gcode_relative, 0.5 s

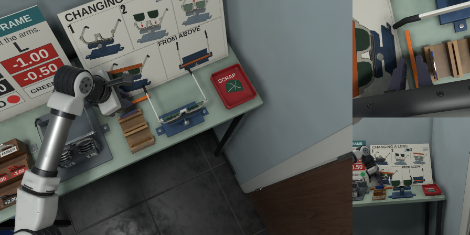R 860 -70 50, 5 -41 -91, -99 -12 0, 19. Camera 505 -102 880, 30 -10 -95, -31 -95 1

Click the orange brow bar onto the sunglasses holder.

G91 G1 X0.3 Y0.1 Z-29.4
